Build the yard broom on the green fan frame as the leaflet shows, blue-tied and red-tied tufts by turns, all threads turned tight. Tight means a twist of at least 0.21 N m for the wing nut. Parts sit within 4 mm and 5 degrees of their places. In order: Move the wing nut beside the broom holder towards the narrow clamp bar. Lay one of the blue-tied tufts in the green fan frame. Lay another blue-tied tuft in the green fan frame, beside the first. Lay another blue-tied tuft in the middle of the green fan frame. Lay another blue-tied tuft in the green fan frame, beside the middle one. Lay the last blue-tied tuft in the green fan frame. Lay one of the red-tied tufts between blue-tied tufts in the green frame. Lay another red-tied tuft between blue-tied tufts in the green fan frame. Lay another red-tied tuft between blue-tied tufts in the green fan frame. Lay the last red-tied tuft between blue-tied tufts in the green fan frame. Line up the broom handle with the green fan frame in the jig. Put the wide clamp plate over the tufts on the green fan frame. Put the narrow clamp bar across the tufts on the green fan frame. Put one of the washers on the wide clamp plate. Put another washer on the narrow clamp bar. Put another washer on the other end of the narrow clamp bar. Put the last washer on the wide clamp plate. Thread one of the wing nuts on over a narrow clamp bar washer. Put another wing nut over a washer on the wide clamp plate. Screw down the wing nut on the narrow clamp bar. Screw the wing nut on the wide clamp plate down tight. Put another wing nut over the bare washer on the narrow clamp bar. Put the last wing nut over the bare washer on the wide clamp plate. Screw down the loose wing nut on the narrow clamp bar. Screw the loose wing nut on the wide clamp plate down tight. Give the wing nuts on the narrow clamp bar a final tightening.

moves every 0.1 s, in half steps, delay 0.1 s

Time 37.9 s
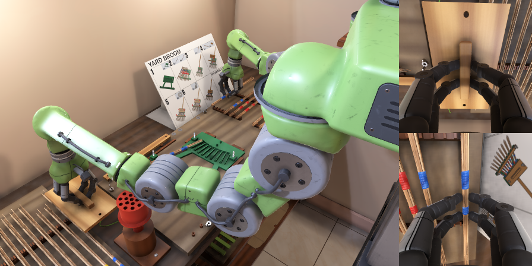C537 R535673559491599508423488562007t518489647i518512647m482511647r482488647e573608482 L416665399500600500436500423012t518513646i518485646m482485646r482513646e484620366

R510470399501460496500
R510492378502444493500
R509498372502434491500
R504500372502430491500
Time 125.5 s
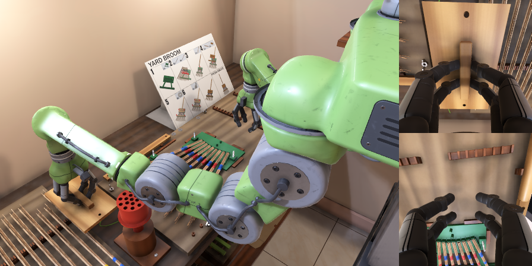C537 R553669490499600500573501432033t518475646i518525647m482525647r482475647e593633429 L416665399500600500436500423012t518513646i518486646m482486646r482513646e484619366

R621508538499494498500e529504492
R621510538501494498500e522510498
R620506540501496498500e518504503
R618508539501496498500
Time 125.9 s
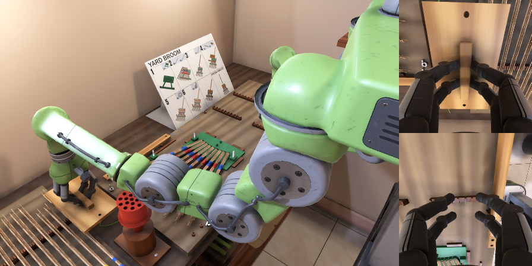C537 R575670497499600500575501434033t518475646i518525647m482525647r482475647e598633427 L416665399500600500436500423012t518513646i518486646m482486646r482513646e484619366

R608508535501496498500
R594506529
R571504521499498498500
R550502513
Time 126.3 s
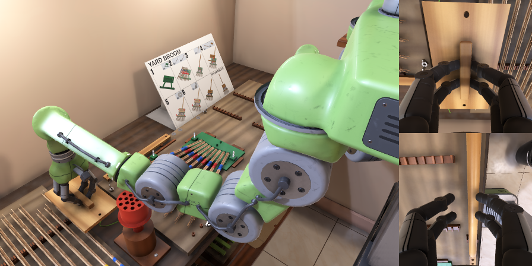C537 R598672504499600500577500436033t518475646i518525647m482525647r482475647e601635431 L416665399500600500436500423012t518513646i518486646m482486646r482513646e483619366

R526500505
hold
R502500499
hold
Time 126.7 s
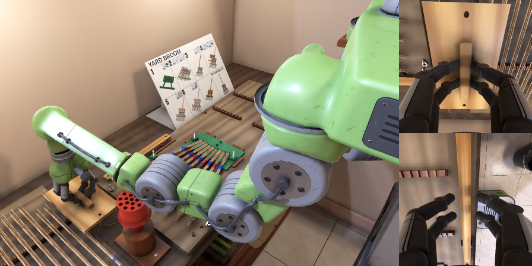C537 R601672504500600500577500436033t518475646i518525647m482525647r482475647e602635432 L416665399500600500436500423012t518513646i518486646m482486646r482513646e483619366

hold
R502498499
hold
R501502498
R501510496
R499516496
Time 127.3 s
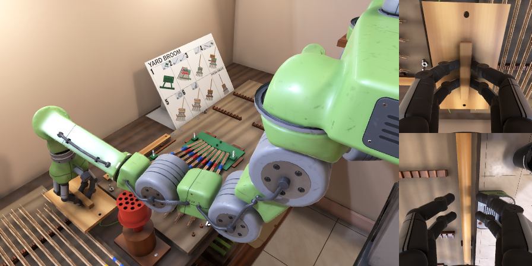C537 R601672504500600500577500436033t518475646i518525647m482525647r482475647e602636432 L416665399500600500436500423012t518513646i518486646m482486646r482513646e483619366

R499520498
R501520498
R501518498
R501512498
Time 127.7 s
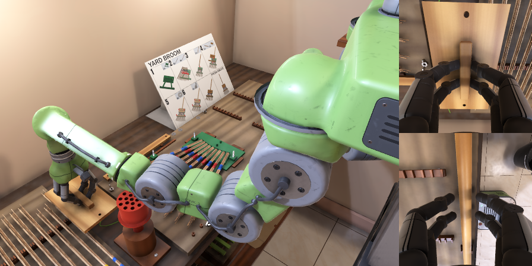C537 R601677504500600500577500436033t518475646i518525647m482525647r482475647e602639431 L416665399500600500436500423012t518513646i518486646m482486646r482513646e483619366

R502506499
R502500499
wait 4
R499500498
hold
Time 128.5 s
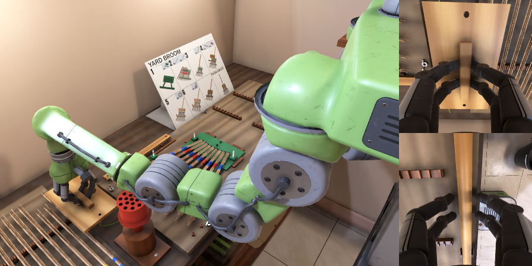C537 R601678504500600500577500436033t518475646i518525647m482525647r482475647e602640431 L416665399500600500436500423012t518513646i518486646m482486646r482513646e483619366

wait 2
Rt500505500i500495499m500494499r500506499
Ri500495499
Ri500495500m500494500r500506500
Rt500505500i500496500m500495500r500505500
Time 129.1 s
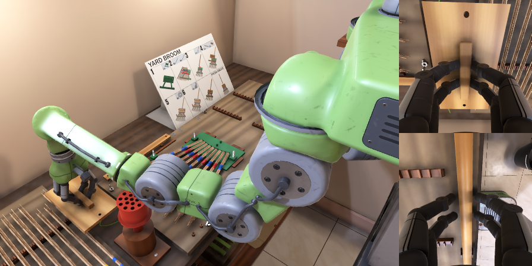C537 R600678504500600500577500436026t518479646i518521646m482520646r482480646e602640431 L416665399500600500436500423012t518513646i518486646m482486646r482513646e483619366

Rt500505500i500496500m500495500r500504500
Ri500495500m500499500r500505500
Rt500499500r500501500
Rt500508497i500489496m500487495r500512496
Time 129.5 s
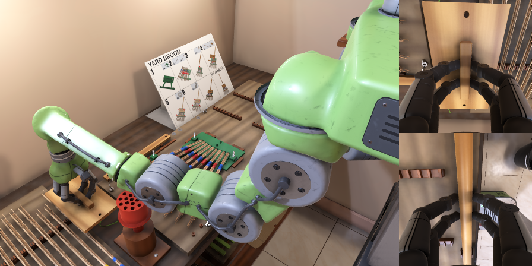C537 R600678504500600500577500436019t518483647i518518647m482518647r482483647e602640431 L416665399500600500436500423012t518513646i518486646m482486646r482513646e483619366

Rt500516493i500478490m500474489r500523489
Rt500523488i500469483m500467482r500532482
R501492498t500522489i500471484m500468483
R501480498i500471485
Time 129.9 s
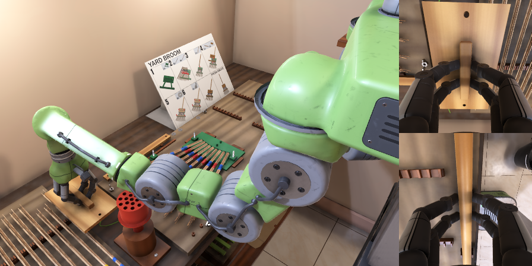C537 R600678504500600500577500436015t518485646i518516646m482516646r482485646e602640431 L416665399500600500436500423012t518513646i518486646m482486646r482513646e483619366

R492476500t500521490r500530484
R473478508
R445484518
R417492528
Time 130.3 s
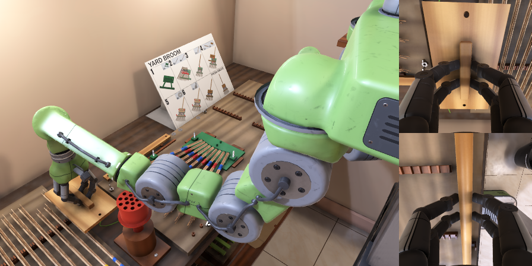C537 R596674505500600500577500436015t518485646i518516646m482516646r482485646e601637432 L416665399500600500436500423012t518513646i518486646m482486646r482513646e483619366

R396498535
R384498538
R383498536
R393498533
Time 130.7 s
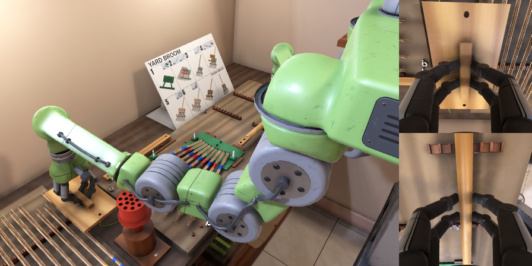C537 R571674515501600499577499436015t518485646i518516646m482516646r482484646e593633445 L416665399500600500436500423012t518513646i518486646m482486646r482513646e483619366

R414498527
R439498518
R465498508503500503500
R487498504
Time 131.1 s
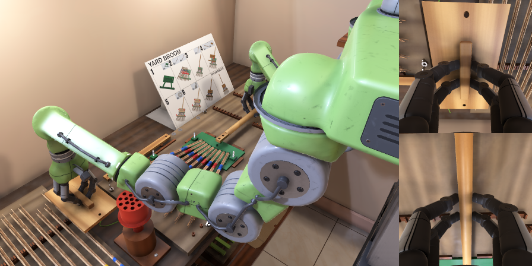C537 R557674519501600499577499436015t518485646i518516646m482516646r482484646e587631451 L415665399500600500436500423012t518513646i518486646m482486646r482513646e484619366

R498496501
hold
hold
R501506498502500499500 L517494510
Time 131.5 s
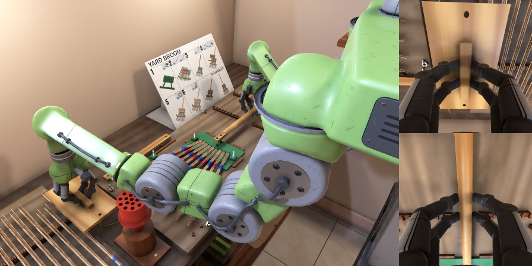C537 R556674520500600500577500436015t518485646i518516646m482516646r482484646e586632451 L416665399500600500436500423012t518513646i518486646m482486646r482513646e484619366

R501512498 L534492523
R503512497 L555494538
R502508499 L573496552
R502508499 L589498562
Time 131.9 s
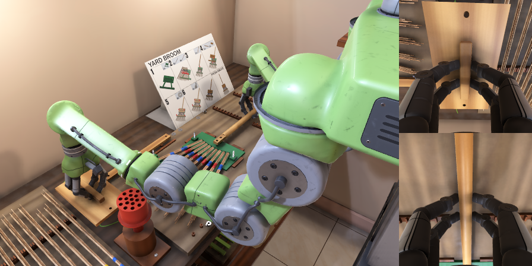C537 R556676519500600501577500436015t518485646i518516646m482516646r482484646e587633451 L426664407500600500436500423012t518513646i518486646m482486646r482513646e491622368

R502510499 L597498568
R501512498 L600500571e550508523
R501510498e499514502 L598500573e550496521
L600500571e546498522
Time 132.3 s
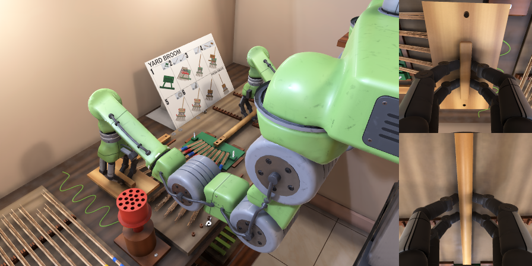C537 R556679520500600501577500436015t518485646i518516646m482516646r482484646e587635450 L447664421499600500436499423012t518513646i518486646m482486646r482513646e503624372

L600500571e542500523
Re499500502 L598498571e540494524
L600498571
L599498569
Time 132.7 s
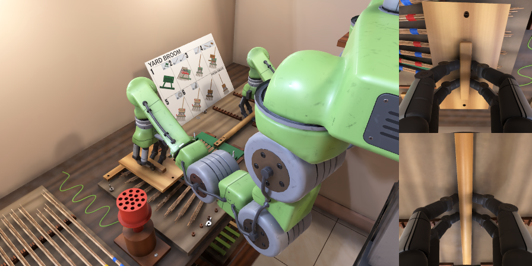C537 R556679520500600501577500436015t518485646i518516646m482516646r482485646e587636451 L469664437499600500436499423012t518513646i518486646m482486646r482513646e512624377

L597498570
L597498570
L597498570
L597498568
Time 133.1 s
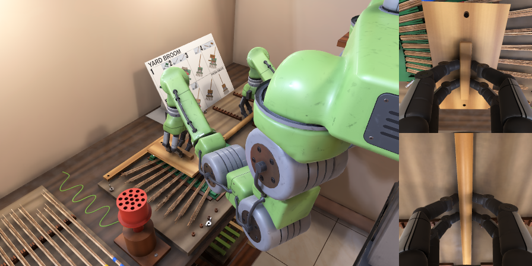C537 R556679520500600501577500436015t518485646i518516646m482516646r482485646e587636451 L490665452499600499436499423012t518513646i518486646m482486646r482513646e520625384

R501498498 L594498566
L586498560
L573496552
L555496538
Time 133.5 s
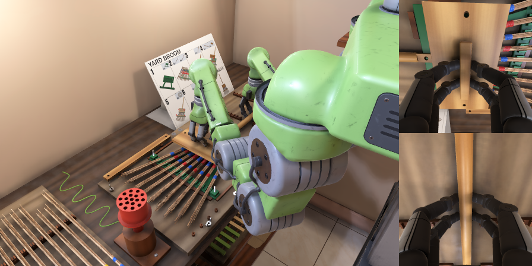C537 R556679520500600501577500436015t518485646i518516646m482516646r482484646e587636450 L509665465500600499436499423012t518513646i518486646m482486646r482513646e526624393

L536496525
L518498511
Lt501479490i499531483m499530483r499470483
hold
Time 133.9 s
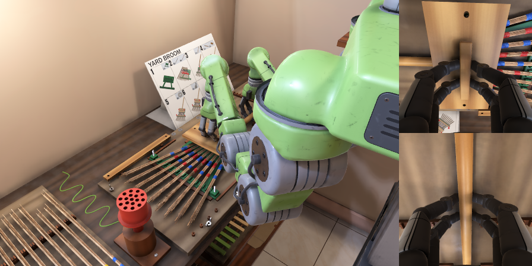C537 R556679520500600501577500436015t518485646i518516646m482516646r482484646e587636450 L514665468500600500436500423012t518513646i518485646m482486646r482513646e528624395

hold
hold
hold
R499496496 L498498494
hold
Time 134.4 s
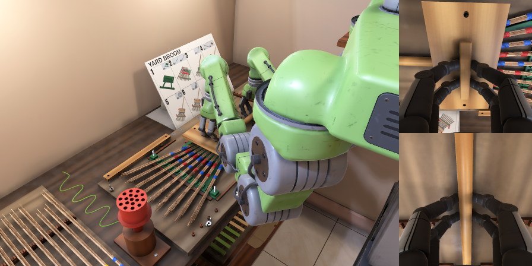C537 R556679520500600501577500436015t518485646i518516646m482516646r482484646e587636450 L513665468500600500436500423012t519513646i518485646m482486646r482513646e528624395

hold
hold
Rt500512496i500482493m500482493r500518493 L499500498498500501500
R501494498t500501500i500498500m500498500r500502500 L499504498496500501500
R501492498t500499500i500501500m500501500r500499500 L499506498
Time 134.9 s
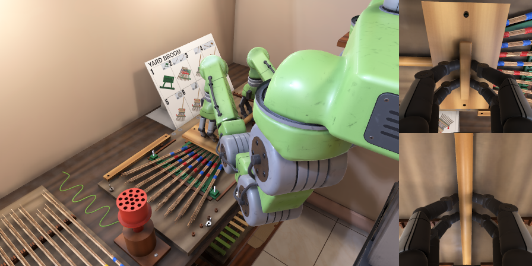C537 R556679520500600501577500436016t518484646i518516646m482516646r482484646e587636450 L513665468500600499436499423012t519513646i518485646m482486646r482513646e528624396

R501488498t500499500i500501500m500501500r500499500 L499506498
R501476498t500499499i500501499m500501499r500499499 L499508496
R499464496t500498499i500502499m500502499r500498499 L501510496
R499450496t500497499i500503499m500503499r500497499 L501516496
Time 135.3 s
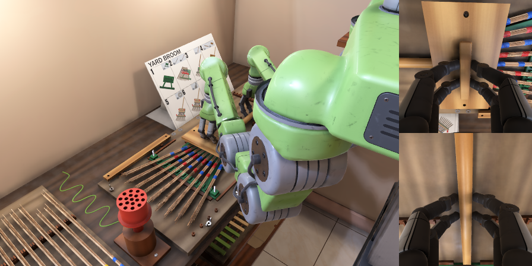C537 R556677520500600501577501436020t518482646i518519646m482518647r482482647e586635451 L513667468499600498436498423012t519513646i518485646m482486646r482513646e528625396

R501442496t500496500i500504500m500504500r500496500 L501520498
R501448498t500497501i500503501 L501518498
R501462498r500498501 L501514498
R499480498t500499501
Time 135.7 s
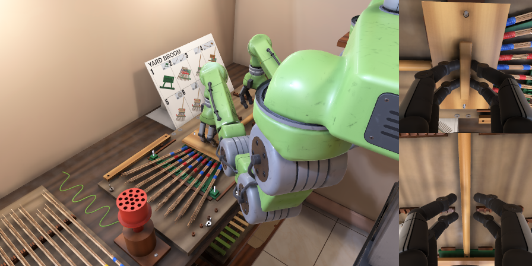C537 R556665520500600501577501436028t518478646i518522646m482522646r482479646e586627452 L513672468499600498436498423012t519513646i518485646m482486646r482513646e528627395

R499492498 L499500496
Rr500499500
hold
Rt500499500i500501500m500501501
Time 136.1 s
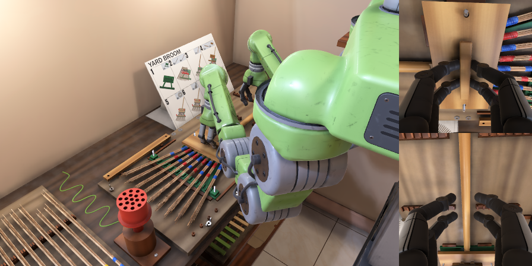C537 R556664520500600501577500436029t518477647i518523646m482522646r482477647e586626452 L513673468500600498436498423012t519513646i518486646m482486646r482513646e528628395

Rt500492502i500508502m500508502r500493502
Rt500476505i500524505m500524505r500476505
Rt500460502i500540502m500540502r500460502
Rt500458498i500542498m500542498r500457498
Ri500530495m500531495r500469495
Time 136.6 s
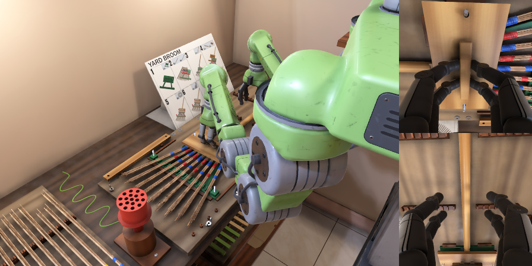C537 R556664520500600501577500436102t518440650i518558650m482558650r482442651e586626452 L513673468500600498436498423012t519513646i518486646m482486646r482513646e528628395

Ri500516496r500484496
Rt500495498m500507498
hold
Rt500499499
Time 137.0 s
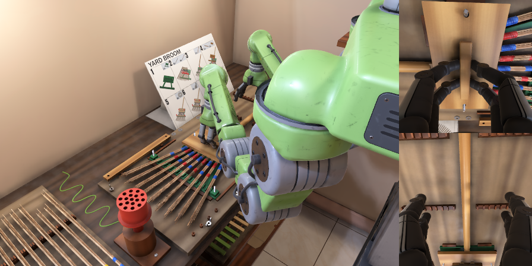C537 R556664520500600501577500436126t519426647i518573647m482574646r482426647e586626452 L513673468500600498436498423012t519513646i518485646m482486646r482513646e528628395

R499498496t500506500i500497500m500496500r500503500 L501498498t500484493i500524488m500524489r500476488
R486498496500508500500t500512500i500491500m500490500r500508500 Lt500494498i500509497m500509497r500491497
R474500497500514500500t500512500i500488500m500487500r500512500 L501494498t500501500i500499500m500499500r500501500
R466500497500518500500t500510500i500489500m500488500r500511500 L499492498t500501500i500499500m500499500r500501500
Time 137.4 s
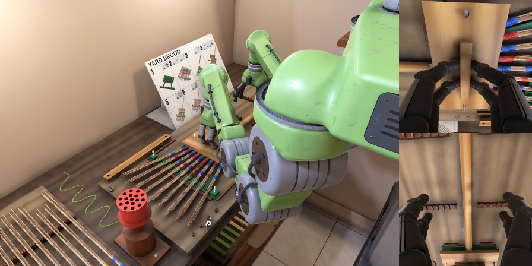C537 R553664520500600501574500432113t518436647i518565647m482565647r482434647e584626453 L513672468499600498436498423014t519514647i518484646m482485646r482514646e528628395

R464500498500520500500t500506500i500489500m500488500r500511500 L499488496t500502500i500499500m500499500r500501500
R464502498500522500500t500505500i500489500m500488500r500511500 L494476495t500502499i500499499m500498499r500501499
R466500497502522499500t500504500i500489500m500488500r500511500 L483464492500504500500t500506499i500495499m500495499r500505499
R466500497502522501500t500506500i500489500m500488498r500511500 L450470487500524500500t500510500i500490500m500490500r500510500
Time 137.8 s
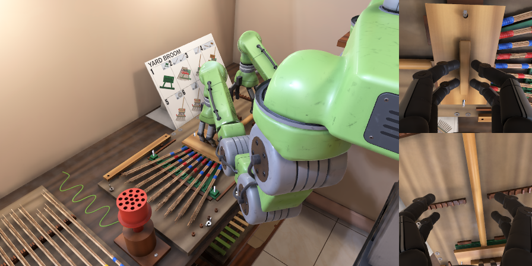C537 R546665520501600501562500422092t518444647i518552647m482551647r482447647e581624454 L511668468499600498435498424019t519518646i518482646m482482646r482516646e527625395

R463500496501522502500t500507500i500489496m500488493r500511497 L418482482499548498500i500492501m500492501
R464500498500524500500t500508500i500488492m500487488r500511493 L398492478499566498500
R466500497500524500500t500508500i500488486m500488486r500512487 L389496476502576499500
R468502499501524502500t500509496i500488487m500489490r500512486 L391498476502580499500
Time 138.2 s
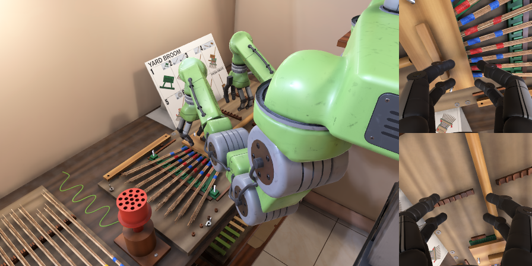C537 R538665520501600500547500412068t518453647i518537639m482534636r482462640e577622456 L491666465500600499409499459035t519526647i518475647m482474647r482525646e518620395

R468500497501522502500t500509492i500490491m500490495r500510490 L395498476500582500500
R470500496501522502500t500509489i500490496m500490498r500510495 L397496476500582500500
R468500499501524502500t500512487i500490499m500495500r500509499 L395498476502582499500
R468502497500524500500t500511491i500495500m500495500r500505500 L391498476502580501500
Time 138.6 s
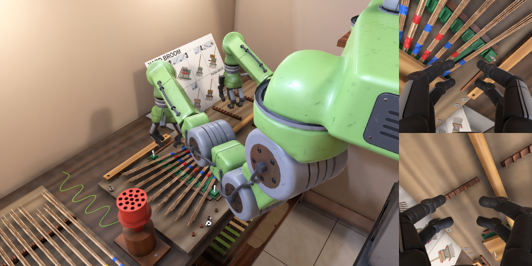C537 R532666520500600500534500406046t518464638i518526631m482524631r482473631e574621457 L471666461501600499401501511036t519526647i518474647m482474647r482525646e510616395

R468500497502522499500t500509495i500495500m500496500r500505500 L389500476502578501500
R468500499501522502500t500506499i500497500r500504500 L398508478502564501500
R468500499501524502500t500505500 L415516481502546501500
R468498499500524500500t500507500 L450526487502526501500
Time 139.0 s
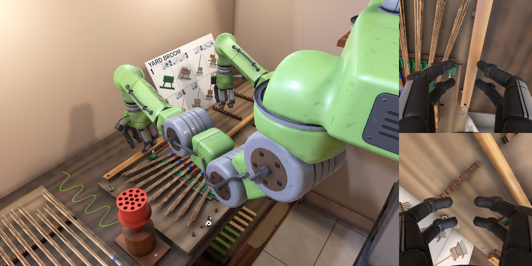C537 R524667521500600500515500401028t518475631i518520630m482520630r482480631e570618459 L446668457501600499421501561036t519526647i518474647m482474647r482525646e494607396

R468500497500522500500t500503499i500498499m500498499r500502499 L484532494
R468500497501522502500t500505498i500492497m500492497r500507497 L501524498
R468500497501524502500t500499500i500499500m500499500r500501500
R466500499500524500500t500503499i500496499m500496499r500504499e476478509 Le499502502
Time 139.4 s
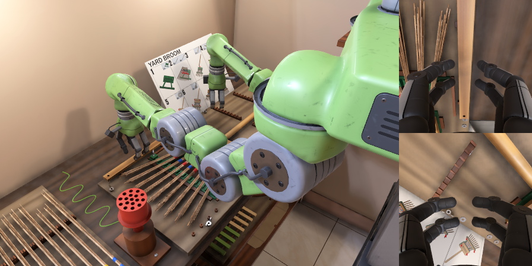C537 R517667521500600500497500400018t518481630i518515629m482515629r482484629e565615461 L444672457501600500423500564036t519526647i518474647m482474647r482525646e493608396

R464500498500522500500t500500501i500504502m500504502r500497502
R464502498502520501500
R466504497502520501500t500500501r500497501
R468506497501518502500
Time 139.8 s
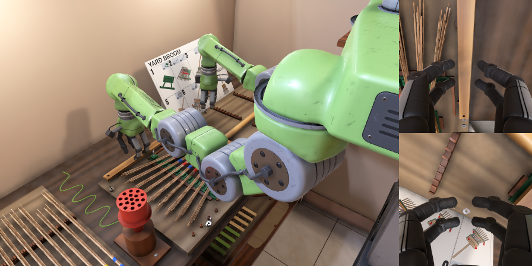C537 R509668522500600500482500402021t518481630i518518631m482518631r482482631e560611463 L444673457500600500423500564036t519526647i518474647m482474647r482525646e493608396

R470510496501514502500
R479520498500508500500
R487528498
R493530498
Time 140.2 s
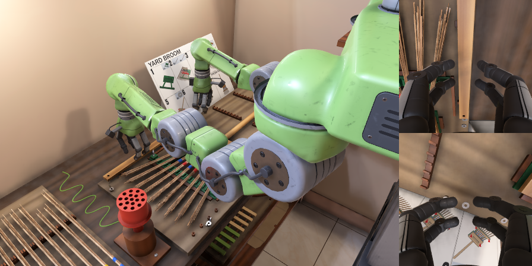C537 R504672522501600499475500403022t518481631i518519631m482519631r482481631e557610465 L444673457500600500423500564036t519526647i518474647m482474647r482525646e493608396

R499532498
R501530498
R503528497
R501516498
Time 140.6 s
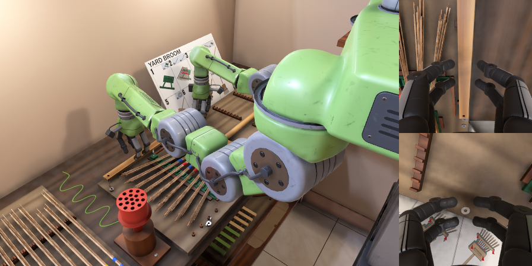C537 R504679522500600500475500403022t518481631i518519631m482519631r482481631e556613465 L444672457500600500423500564036t519526647i518474647m482474647r482525646e493608396

L501498496
R501498498
hold
hold
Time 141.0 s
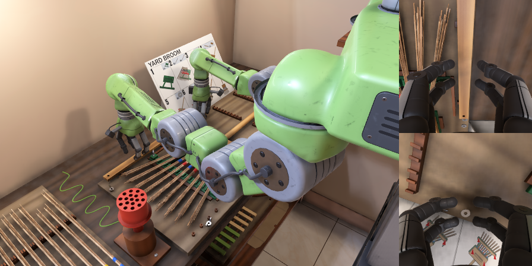C537 R504680522500600500475500403022t518481631i518519631m482519631r482481631e556614465 L444672457500600500423500564036t519526647i518474647m482474647r482525646e493608396

hold
L503498497
hold
L503498497
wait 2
L503508495
L503520495
L501522496
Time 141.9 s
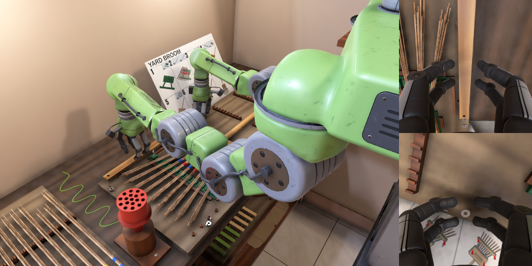C537 R504680522500600500475500403022t518481631i518519631m482519631r482481631e556614465 L444674456500600500423500564036t519526647i518474647m482474647r482525646e493610396

L501518498
L501514498
L503510495
L503504495
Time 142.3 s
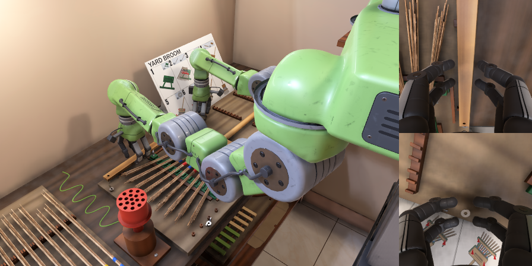C537 R504680522500600500475500403022t518481631i518519631m482519631r482481631e556614465 L444678457500600500423500564036t519526647i518474647m482474647r482525646e493611396

hold
L501498498
hold
R501500498
R501508498
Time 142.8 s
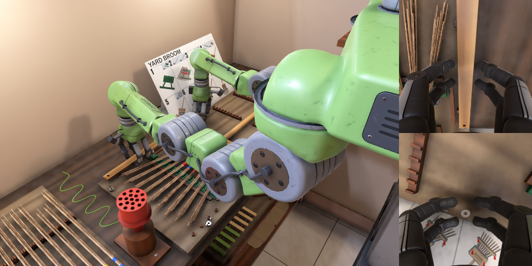C537 R504681522500600500475500403022t518481631i518519631m482519631r482481631e556614465 L444679456500600500423500564036t519526647i518474647m482474647r482525646e493611396

R501516498
R501516498
R501512498
R501508498
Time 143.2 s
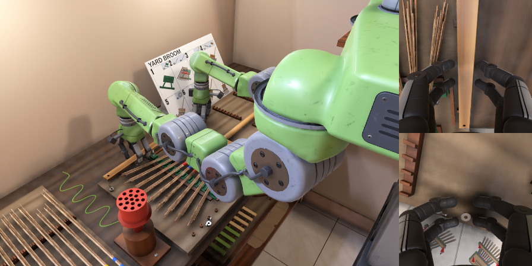C537 R504684522500600500475500403022t518481631i518519631m482519631r482481631e556615465 L444679456500600500423500564036t519526647i518474647m482474647r482525646e493611396

hold
R503500495
hold
hold
